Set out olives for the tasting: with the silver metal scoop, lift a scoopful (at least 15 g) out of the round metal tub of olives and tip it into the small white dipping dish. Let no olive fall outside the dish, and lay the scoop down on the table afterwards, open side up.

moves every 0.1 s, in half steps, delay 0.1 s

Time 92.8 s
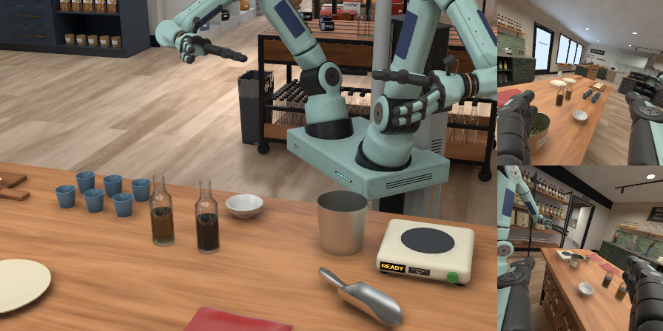C523 R472617734555507417419480445152t500408677i515590678m485590678e506577832 L582621643401507490488471595152t500592677i515409678m485409678e622563715

hold
L496500495498502499500t500496500i500504500m500504500
L490500483494502495500t500493500i500508500m500508500
L480500463487506490500t500490500i500510500m500510500
L473502443479508485500t500490500i500510500m500510500
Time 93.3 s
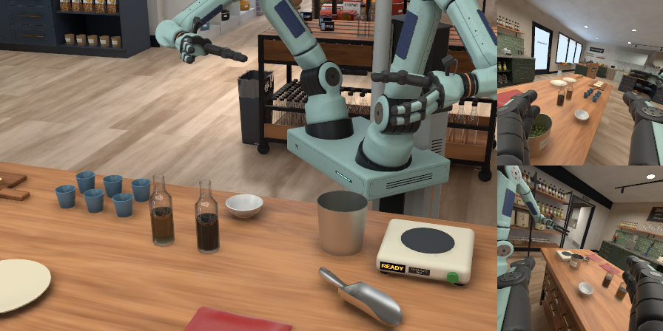C523 R472617734555507417419480445152t500408677i515590678m485590678e506577832 L580622639401510492490476597144t500585677i515418678m485418678e622564712

L467508431475510479500t500491500i500510500m500510500
L465512427474510478500t500493500i500510500m500510500
L463516425473510480500t500494500i500510500m500510500
L463522425473510480500t500494500i500511500m500511500
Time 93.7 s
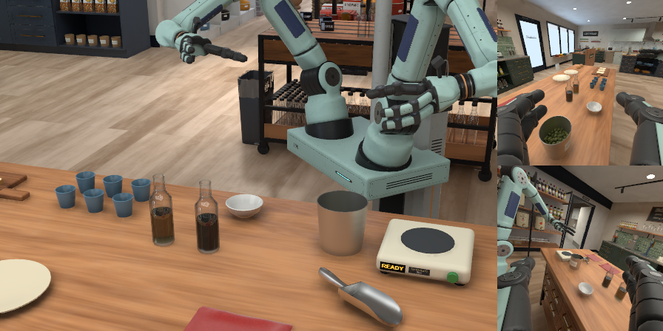C523 R472617734555507417419480445152t500408677i515590678m485590678e506577832 L573624623403524498497496600121t500574677i515430678m485430678e623566701

L465528427472510477500t500493500i500511500m500511500
L465532429472508477500t500493500i500511500m500511500
L467532431471508479500t500492500i500511500m500511500
L470532430471510479500t500492500i500511500m500511500
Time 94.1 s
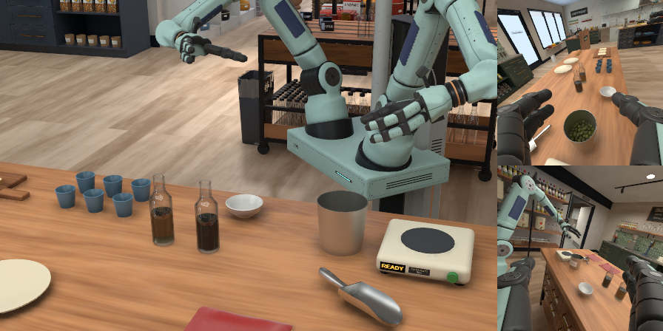C523 R472617734555507417419480445152t500408677i515590678m485590678e506577832 L565631608408540500507516598099t500565677i515444678m485444678e623570690

L472534427471510479500t500491500i500511500m500511500
L472532427471510479500t500491500i500511500m500511500
L472530427471508479500t500491500i500505500m500505500
L473530425471508479500t500491500i500505500m500505500
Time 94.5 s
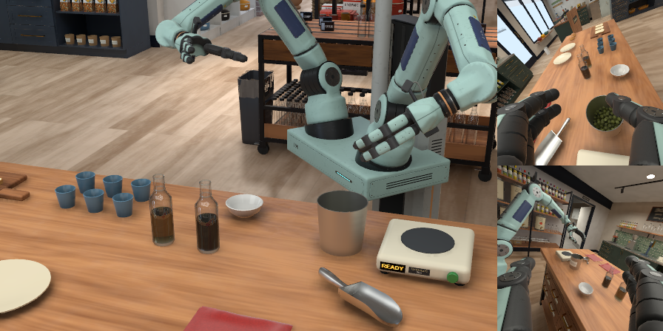C523 R472617734555507417419480445152t500408677i515590678m485590678e506577832 L559639592416554498519534592076t500554677i515456678m485456678e621576678

L475532427471510479500t500491500
L476536428472510477500t500500499i500501500m500501500
L476546435472510477500t500495499i500506499m500506499
L476556445471510479500t500498500i500501500m500501500
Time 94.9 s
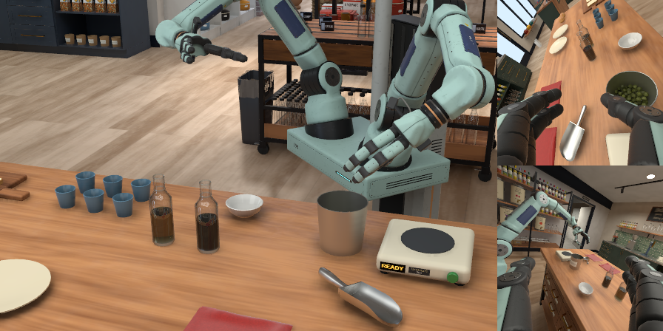C523 R472617734555507417419480445152t500408677i515590678m485590678e506577832 L554647576425566494534547581067t500548676i515459678m485459678e617583667

L478564456471510479500t500495500
L480570463469510477500t500496500i500501500m500501500
L481576471469510477500t500497500i500499500m500499500
L481580479471510479500
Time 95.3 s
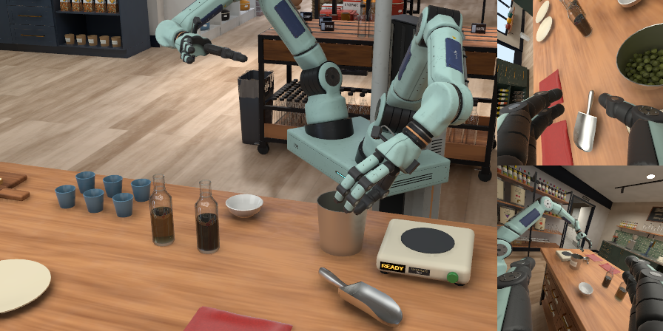C523 R472617734555507417419480445152t500408677i515590678m485590678e506577832 L550663567436575485549556567060t500543677i515460678m485460678e613587662

L484576485473510480500
L486568492476508482500
L492554497482506484500
L496534499488504489500
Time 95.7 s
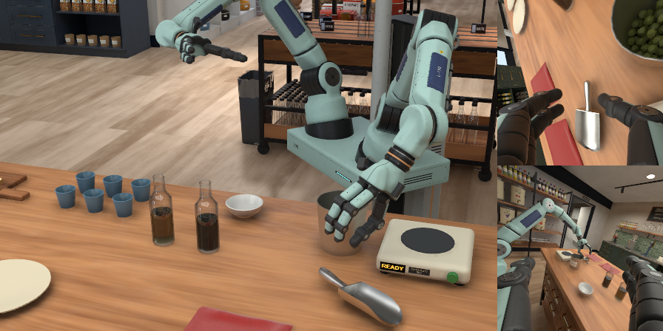C523 R472617734555507417419480445152t500408677i515590678m485590678e506577832 L547677565444580476561559553061t500542677i515459678m485459678e610588660

L497518500494502495500
L500506500497500498500
hold
hold
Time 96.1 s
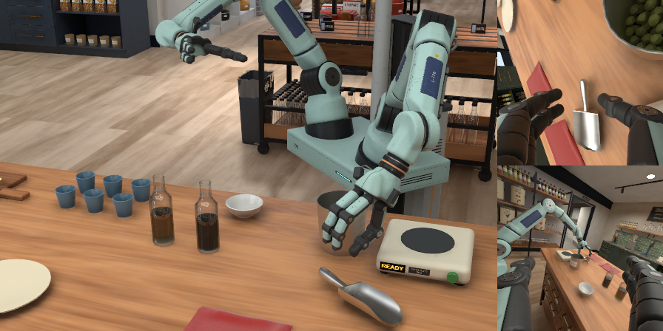C523 R472617734555507417419480445152t500408677i515590678m485590678e506577832 L547679564446580474563559551061t500542677i515459678m485459678e609588660

L500504500i500501500m500501500
L494520495t500496500i500504500m500504500e504512488
L486536492t500495500i500505500m500505500
L482548487t500495500i500505500m500505500
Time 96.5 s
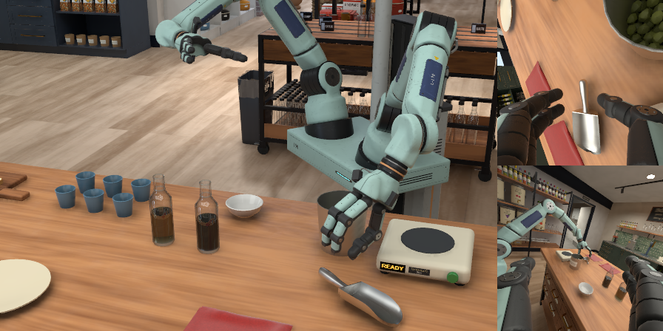C523 R472617734555507417419480445152t500408677i515590678m485590678e506577832 L545684564446580474563558551055t500540677i515462678m485462678e610590657

L477552488t500495500i500505500m500505500
L480546490t500495500i500505500m500505500
L483534492t500495500i500505500m500505500
L486522495t500495500i500505500m500505500
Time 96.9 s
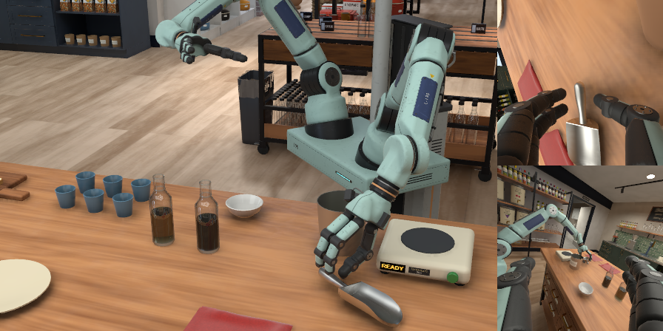C523 R472617734555507417419480445152t500408677i515590678m485590678e506577832 L541693561446580474563558551043t500534677i515468678m485468678e607596652

L489514494t500495500i500505500m500505500
L492508494t500495500i500505500m500505500
L492506494t500495500i500505500m500505500
L492506494t500496500i500505500m500505500
